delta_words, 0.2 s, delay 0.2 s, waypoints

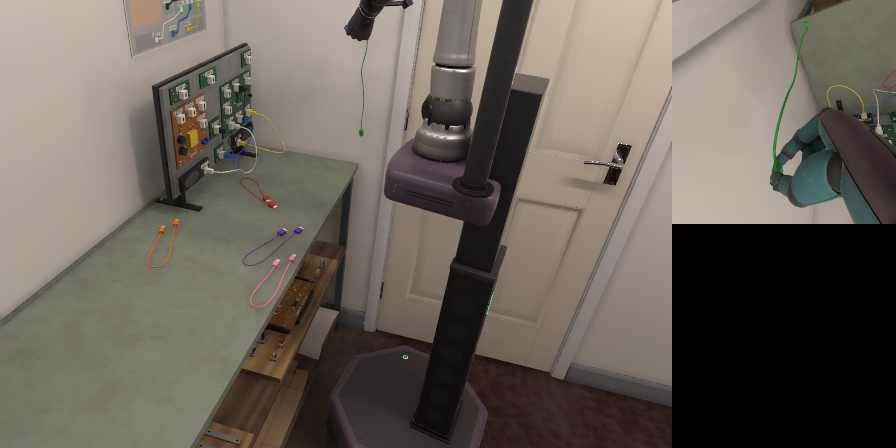R 85 298 1663, -27 4 96, -4 100 -6, 1, tips 14 36 124, 16 58 126, 7 45 62, -10 43 55, -22 42 51. Base. Camera 1667, 4 53 85, 100 -7 0

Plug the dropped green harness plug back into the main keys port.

R left 1 away 1 tipaway 0 close 1t502514496i503485495m500500501r500500501l501500501 B533440614
